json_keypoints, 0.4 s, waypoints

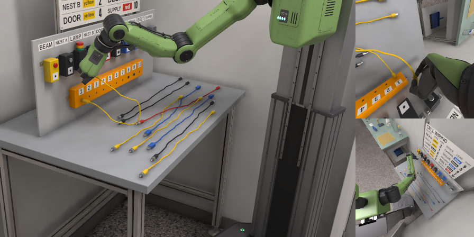R 558 -497 207, -20 -79 -58, 75 26 -61, 2, tips 18 35 106, 18 59 108, 6 45 63, -10 44 56. Base. Camera 1352 712 676, -66 -63 -40, -71 70 6
{"arm": {"points": [581.5, -401.5, 276.5, 549.5, -499.6, 214.3, 566.4, -493.9, 200.6], "thumb": [17.9, 34.9, 106.3], "index": [18.2, 59.3, 107.8], "middle": [6.5, 45.4, 62.9], "ring": [-10.1, 43.6, 55.9]}, "base": [0.0, 0.0, 0.000]}

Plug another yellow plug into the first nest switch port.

{"arm": {"points": [596.8, -421.1, 277.4, 569.1, -520.8, 215.7, 583.7, -515.0, 203.2], "thumb": [19.9, 53.8, 94.3], "index": [22.1, 42.8, 97.3], "middle": [6.5, 44.7, 62.4], "ring": [-10.1, 43.5, 55.3]}}
